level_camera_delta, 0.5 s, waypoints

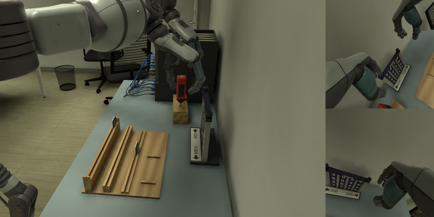R 65 327 768, 2 100 0, 93 -2 -36, 44, tips 21 26 153, 30 90 154, 6 90 155. L 88 327 1017, 2 100 1, -81 1 58, 44, tips 21 -26 153, 30 -90 155, 6 -91 154. Base. Camera 1433, 0 47 88, 100 0 0

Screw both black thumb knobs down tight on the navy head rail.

R471489497500500502499t500500500i500500500m500500500 L472489507500500501501t500500500i500500500m500500500 B500500500
